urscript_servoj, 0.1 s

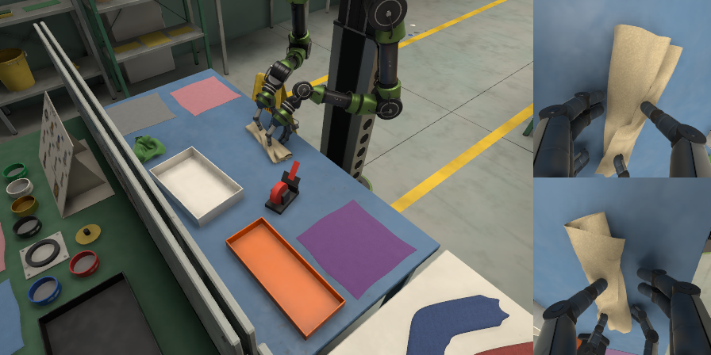R joints -35 -26 130 -25 -56 -132, 370 -56 36, 21 23 -95, -98 9 -20, 41, tips 0 -29 146, 12 29 147, -12 29 146. L joints -41 -20 125 -35 -63 -133, 395 48 29, 25 -5 -97, 97 2 25, 49, tips 0 34 146, 12 -32 146, -12 -32 147. Torso joints 598. Base. Camera 1062 915 944, -40 -57 -72, -80 60 -3
servoj([-0.6031, -0.4577, 2.2758, -0.4315, -0.9845, -2.2995]) # right
rq_move(173) # right
set_thumb([0.000, -0.029, 0.146]) # right
set_index([0.012, 0.029, 0.147]) # right
set_middle([-0.012, 0.029, 0.146]) # right
servoj([-0.7091, -0.3413, 2.1787, -0.6135, -1.0920, -2.3251]) # left
rq_move(155) # left
set_thumb([0.000, 0.034, 0.146]) # left
set_index([0.012, -0.032, 0.146]) # left
set_middle([-0.012, -0.032, 0.147]) # left
set_torso([0.598])
set_base([0.000, 0.000, 0.0000])

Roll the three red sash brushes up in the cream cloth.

servoj([-0.6017, -0.4566, 2.2739, -0.4284, -0.9851, -2.3012]) # right
rq_move(174) # right
set_index([0.012, 0.028, 0.147]) # right
servoj([-0.7078, -0.3405, 2.1750, -0.6096, -1.0920, -2.3273]) # left
rq_move(159) # left
set_thumb([0.000, 0.033, 0.146]) # left
set_base([0.000, 0.000, -0.0001])
